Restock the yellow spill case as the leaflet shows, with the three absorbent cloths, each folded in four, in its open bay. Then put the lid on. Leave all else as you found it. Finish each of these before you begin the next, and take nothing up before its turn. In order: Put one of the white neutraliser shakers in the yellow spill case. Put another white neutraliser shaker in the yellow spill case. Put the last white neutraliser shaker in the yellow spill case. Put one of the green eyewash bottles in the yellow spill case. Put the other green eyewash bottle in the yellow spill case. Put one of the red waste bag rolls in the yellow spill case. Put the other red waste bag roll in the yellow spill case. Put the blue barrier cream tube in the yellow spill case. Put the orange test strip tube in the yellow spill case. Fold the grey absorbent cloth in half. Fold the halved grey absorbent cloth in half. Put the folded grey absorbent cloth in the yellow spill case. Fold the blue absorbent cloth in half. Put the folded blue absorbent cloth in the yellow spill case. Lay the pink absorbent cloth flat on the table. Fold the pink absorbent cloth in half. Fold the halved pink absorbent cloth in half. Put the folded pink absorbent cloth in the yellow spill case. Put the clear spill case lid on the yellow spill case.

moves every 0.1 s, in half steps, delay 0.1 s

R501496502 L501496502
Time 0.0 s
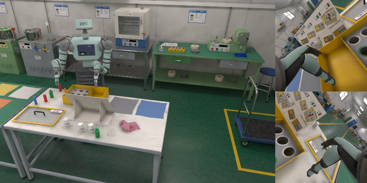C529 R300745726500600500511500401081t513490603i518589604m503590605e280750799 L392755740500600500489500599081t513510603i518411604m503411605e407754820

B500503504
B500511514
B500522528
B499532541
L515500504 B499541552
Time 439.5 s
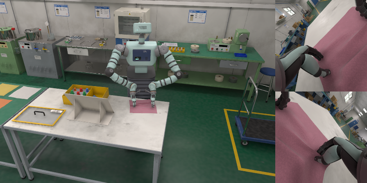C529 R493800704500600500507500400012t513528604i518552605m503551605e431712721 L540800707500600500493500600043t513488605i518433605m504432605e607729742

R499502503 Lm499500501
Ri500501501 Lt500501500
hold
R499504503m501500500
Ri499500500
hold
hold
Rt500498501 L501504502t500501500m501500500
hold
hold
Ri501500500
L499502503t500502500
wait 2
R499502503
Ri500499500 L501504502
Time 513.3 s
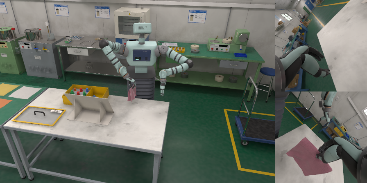C529 R484741701500600500594500467001t513535603i517548604m504549605e419641726 L561760697500600500504500600040t512487604i518434605m503434605e631699744

R443480516500524500500
R442482517500526500500
R440484518500526500500t505533479
R437484517503526501500
R438486519503528501500
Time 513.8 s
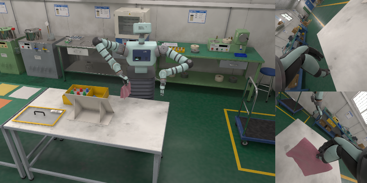C529 R467737705501600500584500445000t512536603i517548604m504549605e403640740 L560760697500600500504500600040t512487604i518434605m503434605e631699744

R438488519500528500500
R437492517498526501500i499478488e449514564
R440494518501526502500e447526570
R441496520501526502500e450532575
R439498520501526502500e454538580
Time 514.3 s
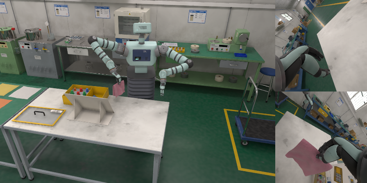C529 R450735709501600500567500425000t512535603i517547604m504549605e388645760 L560760697500600500504500600040t512487604i518434605m503434605e630699744

R441496520500528500500e460540583
R442496521500528500500e468544586
R442498521501526502500e474546585
R442498521501526502500m500487494e484540583
R442496521500528500500i499478488e493530579
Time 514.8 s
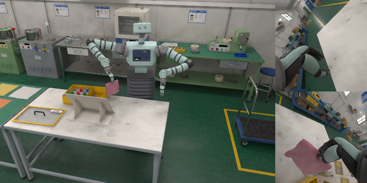C529 R433735714501600500545500411000t511535603i517547604m505549605e380657784 L560760697500600500504500600040t512487604i518434605m503434605e630699744

R442496521500528500500e501522571
R442498523501526502500e503510567
R441498524499526503500t507534478e510502562
R439498525498526501500e513496560
R438500528500526500500t507535478
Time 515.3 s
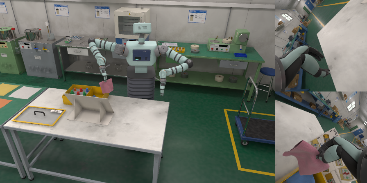C529 R416736721501600500520500402000t512534604i518545604m506548604e381660803 L560760697500600500504500600040t512487604i518434605m503434605e630699744

R437500530501526502500
R437502535501526502500
R441506535500526500500e520486541
R447508537500526500500e520476528
R456512537503522501500e517478521
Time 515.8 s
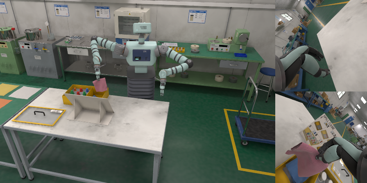C529 R399737730500600500495500400000t511533604i517544603m506547604e387657816 L560760697500600500504500600040t512487604i518434605m503434605e630699744

R465518537500518500500t507537477e514486520
R475526536500512500500e510496517
R483532535501508502500e505504511
R490530529501506502500e502506508
R496520520500504500500e501506506
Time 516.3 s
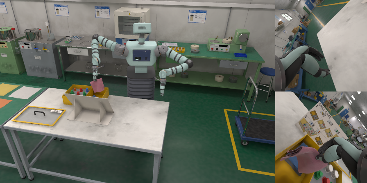C529 R392745740500600500484500401000t511533604i517544603m506547604e389656820 L560760697500600500504500600040t512487604i518434605m503434605e630699744

R499508512
R502500504
hold
hold
hold
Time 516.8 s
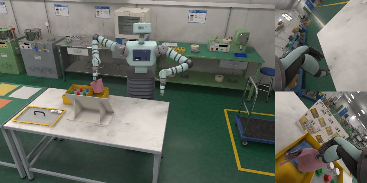C529 R392747741500600500483500401000t511532604i517544603m506547604e389657821 L560760697500600500504500600040t512487604i518434605m503434605e630699744

hold
hold
R503496501
hold
hold
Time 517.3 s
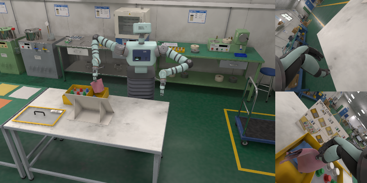C529 R392747741500600500483500401000t511532604i517544603m506547604e389657821 L560760697500600500504500600040t512487604i518434605m503434605e630699744

hold
hold
hold
hold
hold
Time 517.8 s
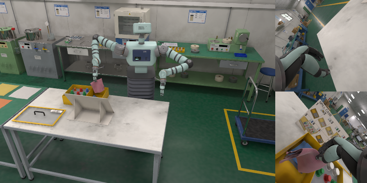C529 R392747741500600500483500401000t511532604i517544603m506547604e389657821 L560760697500600500504500600040t512487604i518434605m503434605e630699744

hold
hold
hold
hold
hold
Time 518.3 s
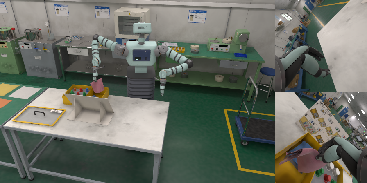C529 R392747741500600500483500401000t511532604i517544603m506547604e389657821 L560760697500600500504500600040t512487604i518434605m503434605e630699744

hold
R503502501501502502500
R502508504501502506500
R501514506502500508500e495514498
R501520506503500512500e491516491
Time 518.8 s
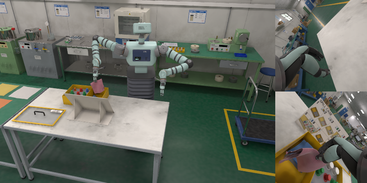C529 R392749741496600501483500402000t511532604i517544603m506547604e388659821 L560760697500600500504500600040t512487604i518434605m503434605e630699744

R500526504502500514500e489522492
R502530504503500516500e486520480
R501530502502502514500e477494451
R500530500503502510500e471474421
R501530497e473474411
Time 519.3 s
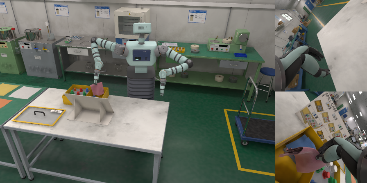C529 R391758742484599503482500402000t511532604i517544603m506547604e383660810 L560760697500600500504500600040t512487604i518434605m503434605e630699744

R501532493e478486417
R500528491e483496428
R500522487502500499500
R499516479504500500500
R496514473504500500500
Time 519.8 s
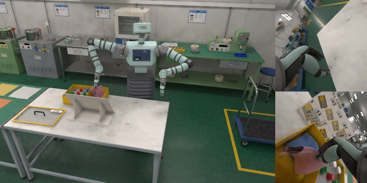C529 R391766738483598505482502402000t511532604i517544603m506547604e379659790 L560760697500600500504500600040t512487604i518434605m503434605e630698744

R495512471506500499500
R494512469506500499500e497508457
R496512469506500499500e498512463
R496514473508500498500e499512465
R496514473508500498500e500514467
